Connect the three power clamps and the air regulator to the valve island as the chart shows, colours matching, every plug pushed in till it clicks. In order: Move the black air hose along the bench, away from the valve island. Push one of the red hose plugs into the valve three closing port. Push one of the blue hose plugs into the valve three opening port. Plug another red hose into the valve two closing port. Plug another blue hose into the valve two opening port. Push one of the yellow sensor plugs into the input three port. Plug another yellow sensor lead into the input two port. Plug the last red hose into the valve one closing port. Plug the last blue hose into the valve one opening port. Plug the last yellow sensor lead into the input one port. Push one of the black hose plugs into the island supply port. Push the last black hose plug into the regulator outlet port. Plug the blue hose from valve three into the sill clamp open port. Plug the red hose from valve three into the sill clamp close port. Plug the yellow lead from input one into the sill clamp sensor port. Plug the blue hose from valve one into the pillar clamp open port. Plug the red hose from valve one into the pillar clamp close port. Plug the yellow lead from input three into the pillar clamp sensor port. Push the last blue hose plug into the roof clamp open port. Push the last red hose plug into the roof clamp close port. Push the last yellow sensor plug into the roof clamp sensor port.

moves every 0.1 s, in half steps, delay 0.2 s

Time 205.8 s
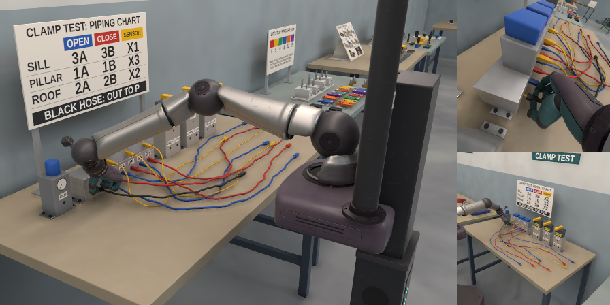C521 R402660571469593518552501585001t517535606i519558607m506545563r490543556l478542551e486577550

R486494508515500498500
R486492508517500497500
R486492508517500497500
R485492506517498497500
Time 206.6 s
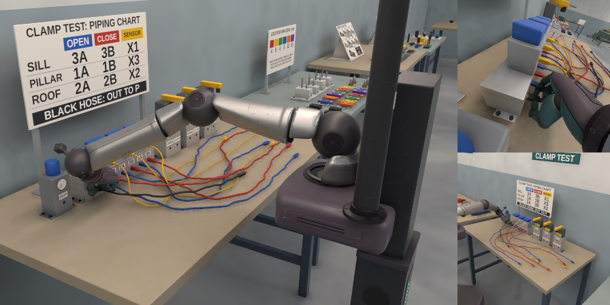C521 R400660573472590533552486584000t514537605i518559608m506545563r490543556l478542551e482582542

hold
hold
hold
hold
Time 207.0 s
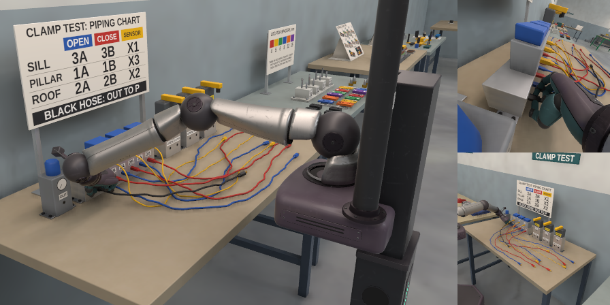C521 R399660573472589537552482583000t514537605i518559608m506545563r490543556l478542551e481584540

hold
hold
R495496503t503511494i502488493
R499496503500500500500t499500500i500499500
R501498502t500498500i500502500
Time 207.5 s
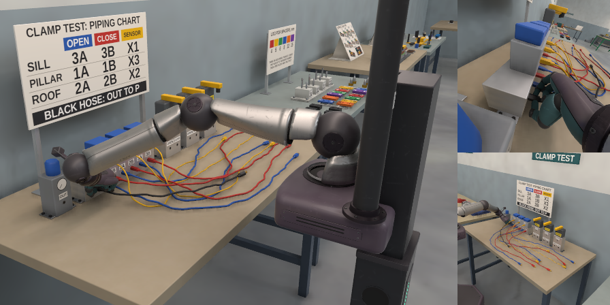C521 R399660573472589537552481583000t514537605i518559608m506545563r490543556l478542551e481584540

Rt501496501i500503500
R505500502t502494500i500505499m500499503r500499502l500499501
Rt503493501m500499507r500496504l501497503
Rt502497501m500498507r500499505l500499504
Rt502499501m500500506r500499503l500499503
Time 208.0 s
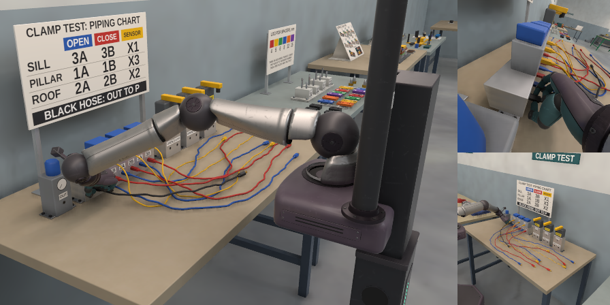C521 R399660573472589537552481583005t514533605i518562608m506545563r490543556l478542551e481584540

Ri499500500m500500505r500501504l500501504
Rl501499504
Rr500501503l501499504
Rm500500502r500500502
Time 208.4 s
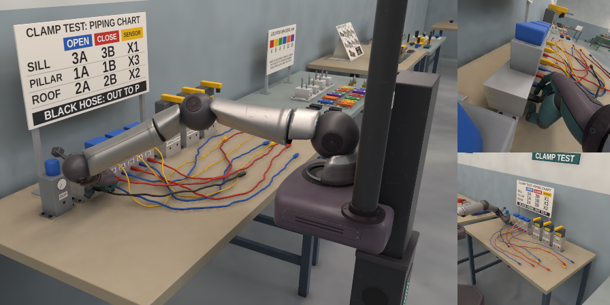C521 R399660573472589537552481583011t517529606i518565607m506543571r490541561l478540555e481584540

R503494498t500499500i500501500m500501502
R507488496m500501503r500499501
R516476488
R531460478m500500501r500499501
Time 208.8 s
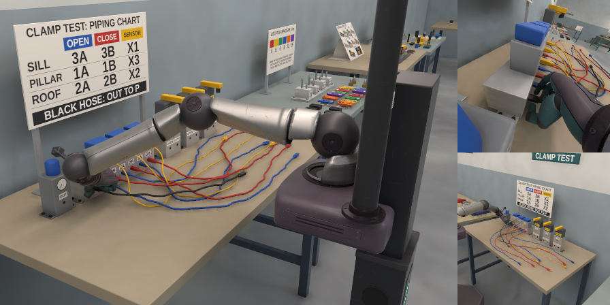C521 R400660573473589537552481583012t517528606i517566608m506544574r490541565l479539559e481584540

R551448464m500500499
R573442454
R594438459
R608434471
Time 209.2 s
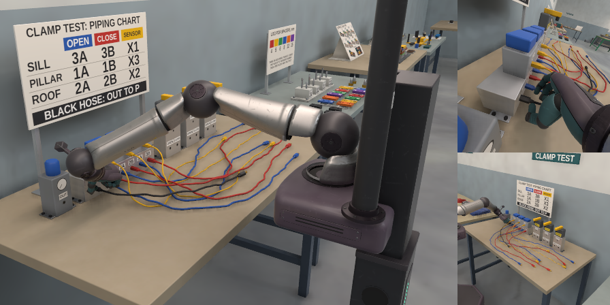C521 R405654569472589537552481583012t517528606i517566608m506544575r490540566l479539559e483576543

R615430488
R618428505
R614430514
R604436517e573418539
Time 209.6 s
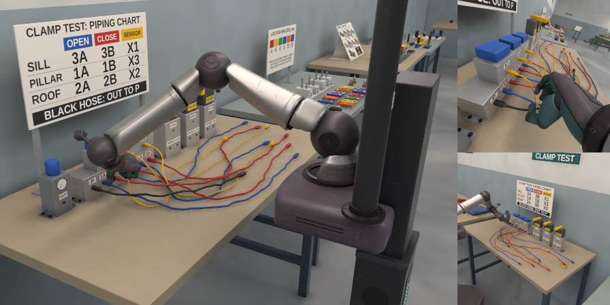C521 R421643565472588537552481584012t517528606i517566608m506544575r490540566l479539559e491559550

R589444516e566432532
R574454513
R559464511
R541474507
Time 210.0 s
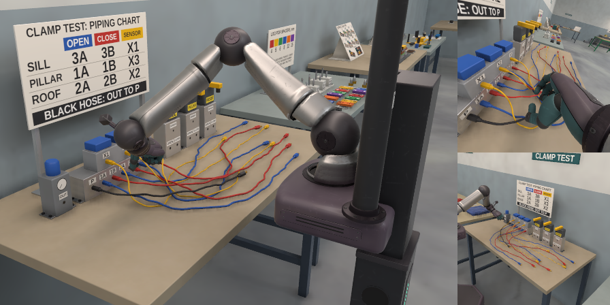C521 R436634567472589537552482584012t517528606i517566608m506544575r490540566l479539559e503544556

R526484506
hold
hold
hold
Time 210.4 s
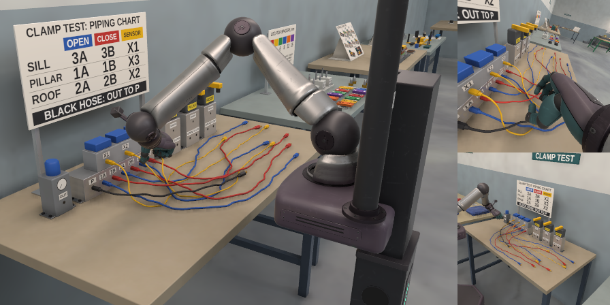C521 R444629568472589537552481584012t517528606i517566608m506544575r490540566l479539559e509538558

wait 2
R502502503502498499500
R503506510506494499500
R501510518510490497500e493500492
R501516527514486497500e492498486
R501520534518480495500e489496481
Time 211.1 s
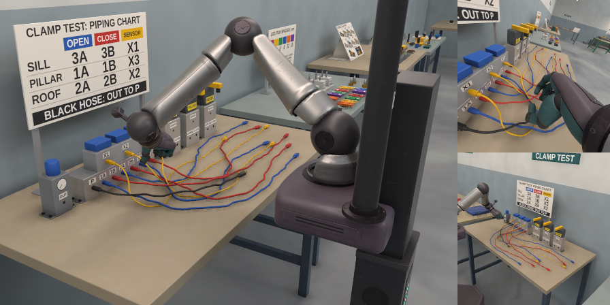C521 R444629569473589537551481584012t517528606i517566608m506544575r490540566l479539559e509538558

R503522542521476493500e487494477
R505524550525470488500e485494474
R508526555528466484500e483494470
R511526560528462480500e483494466
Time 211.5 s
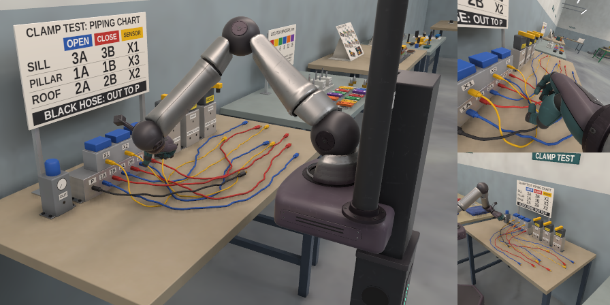C521 R444632573471586542544473586012t517528606i517566608m506544575r490540566l479539559e508538555

R515526563528460477500e483492461
R521524566530456472500e483492457
R530524566529454465500e482492455
R539522565528454459500e482492452
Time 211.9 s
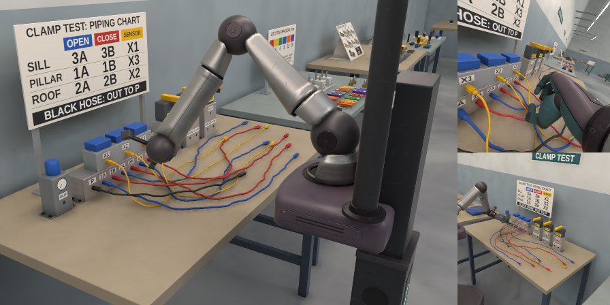C521 R445637584470581550520454587012t517528606i517566608m506544575r490540566l479539559e505536550

R549520567525456454500e482492452
R561516567523458451500e484492452
R574510566520462445500e488490450
R587506566518466442500e488490450
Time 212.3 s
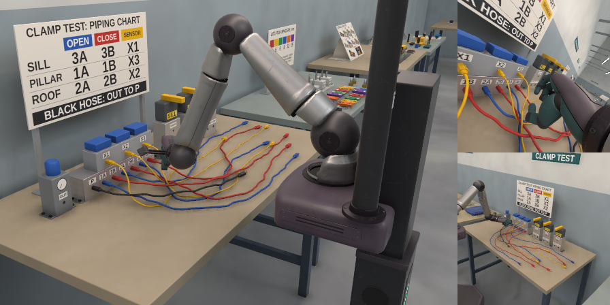C521 R450641595474579555487440579012t517528606i517566608m506544575r490540566l479539559e502535542

R598500564515472441500e489492449
R608494561512476440500e490492450
R615486557510482440500e493492451
R621478551508488441500e497492454
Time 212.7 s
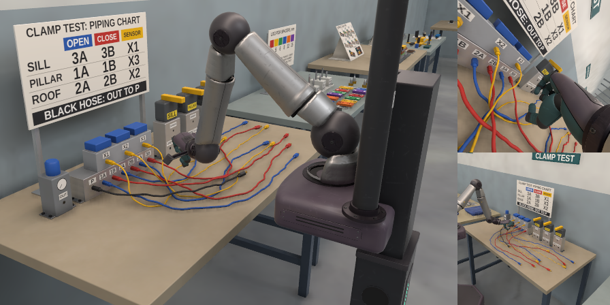C521 R463642606487579560452443566012t517528606i517566608m506544575r490540566l479539559e500533534

R622474546507492443500e496492456
R621470540506496449500e497494458
R617466533505500451500e497496463
R610466528503502457500e498496464
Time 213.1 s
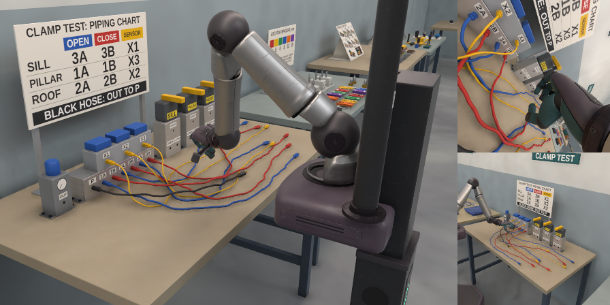C521 R483640615508577563430459559012t517528606i517566608m506544575r490540566l479539559e500532527

R600466519502504462500e498496469
R588470514501506469500e499498473
R572474510501506477500e499498478
R557480507501504481500e500500484
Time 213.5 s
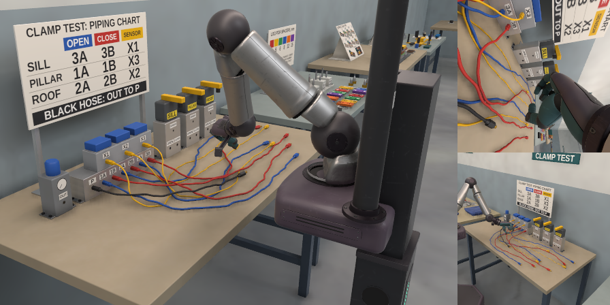C521 R501634620527571565422478558012t517528606i517566608m506544575r490540566l479539559e500531521

R539484503500504488500e500500488
R523490503501502493500
hold
hold
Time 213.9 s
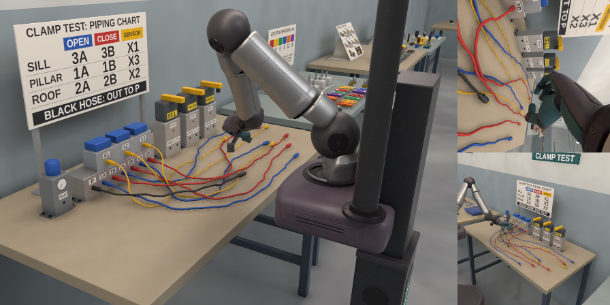C521 R511630621537567564421486560012t517528606i517566608m506544575r490540566l479539559e500530518

hold
R502510499
R502522499
R502546499
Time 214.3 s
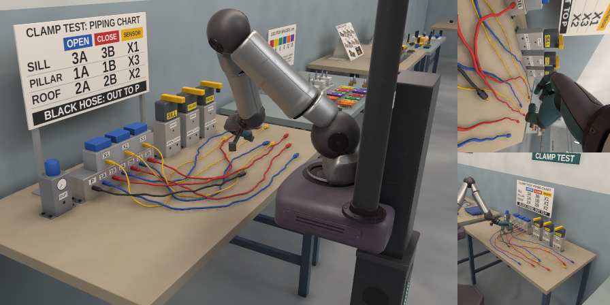C521 R513630622538566564421488560012t517528606i517566608m506544575r490540566l479539559e500530518

R503566501
R504588500
R503598501
R503594498
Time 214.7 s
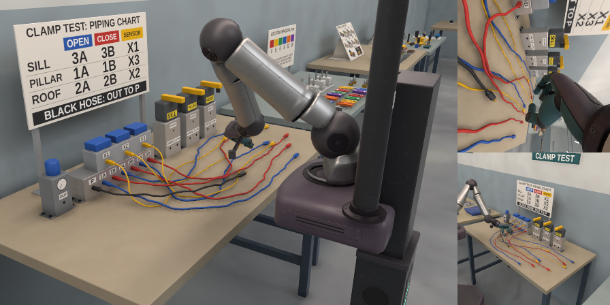C521 R513637622539566564421488560012t517528606i517566608m506544575r490540566l479539559e495536520

R503580498
R503558498
R502538499
R502520499
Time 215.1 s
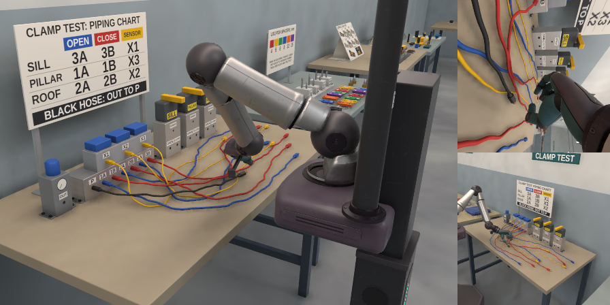C521 R513651622539566564421488560012t517528606i517566608m506544575r490540566l479539559e487550526

hold
hold
hold
R501500502
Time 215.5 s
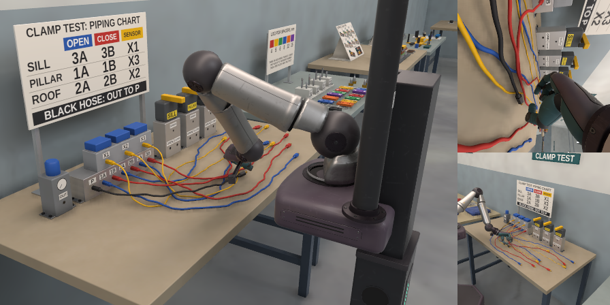C521 R513656621538566564421488560012t517528606i517566608m506544575r490540566l479539559e485555527

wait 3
R504500500497498499500
R504500500496494500500t501504499i501496499m500500499l500500499
R504502500491488500500t500501500i500499500l500501500
R505504502487482501500t501505498i501495498m500500498r500500499l500500499
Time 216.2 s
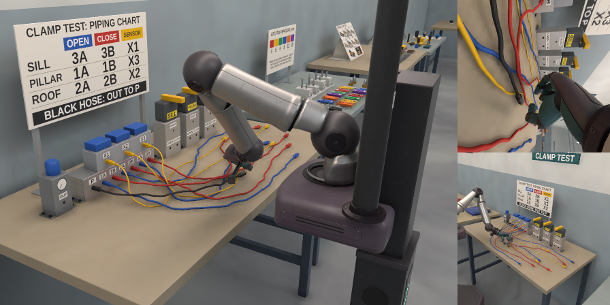C521 R513656622538566564421488560012t517528606i517566608m506544575r490540566l479539559e485555527

R506506503481474499500t500499500i499500500m500500501r500500501l500500501
R507508505477468499500t500503499i500496499m500500499r500500499l500500499
R507508505473464501500t500498501i500502501m500500501r500500501l500500501
R507508505473462501500t500499501i500501501
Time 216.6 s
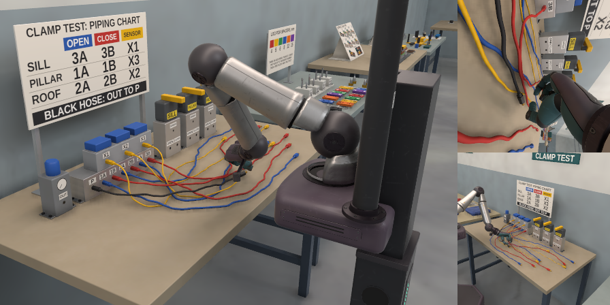C521 R513657622533570563416492553007t518531605i518563606m506544573r490540565l479539559e489551534

R508506502476466502500
R507508501479470500500
R506516499485478502500
R504526500489486501500
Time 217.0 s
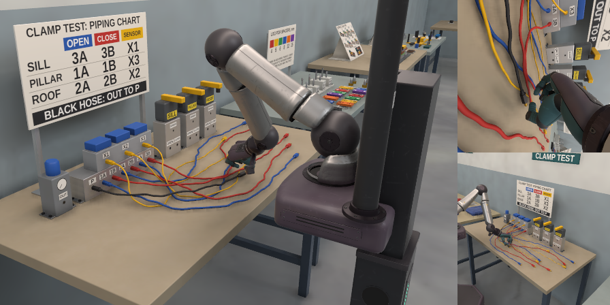C521 R514659622521579558407499536009t518530606i518564608m506544574r490540566l478539560e498544548

R503528501
R503526501
R502516499
hold
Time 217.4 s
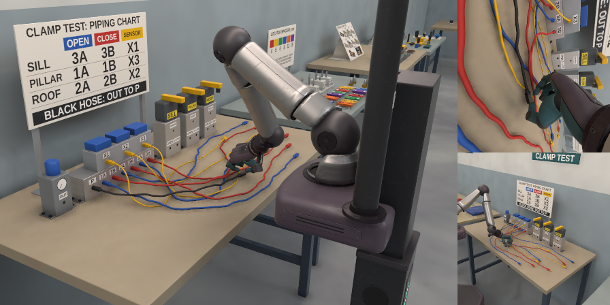C521 R514663622515583554404501527009t518530606i518564608m506544574r490540566l478539560e502544554

hold
hold
hold
hold
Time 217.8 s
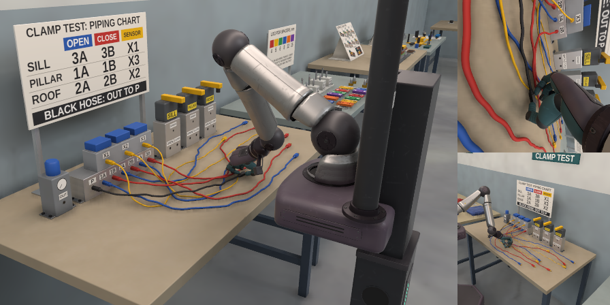C521 R514665622515583553404500526009t518530606i518564608m506544574r490540566l478539560e501546556

Rt500505500i500495500
hold
Ri500495500
Rt500502498i500497498r500500499
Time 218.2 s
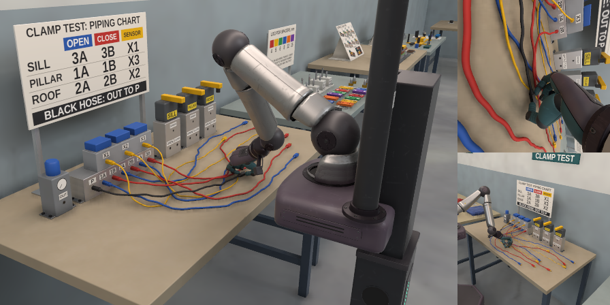C521 R514665622515583553404500526009t518530606i518564608m506544574r490540566l478539560e501546556

Rt501509494i502490494m500500498r500500497l501500498
Rt502517490i504483490m500500497
Rt503518490i504482490m500500497r500500497l501500497
Rt503519490m500500497r500500497l501500497
